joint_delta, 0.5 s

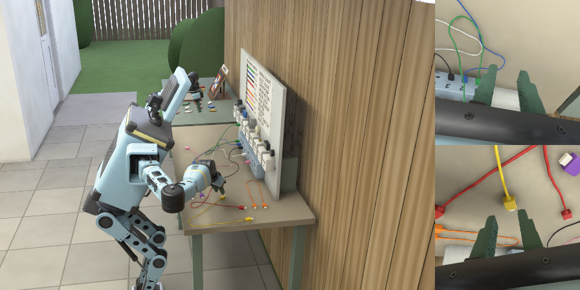R joints 115 76 -85 138 -100 62 -161, 424 -237 66, 36 36 -86, -71 71 0, 30. L joints 154 83 -88 108 -80 112 -153, 404 479 255, 20 0 -98, 0 100 0, 30. Torso joints 375. Base. Camera 134 -2100 1160, 14 90 -41, 99 -15 0

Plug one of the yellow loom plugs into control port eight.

R470444441473408455539500 L501500500500500501500500 B500500500
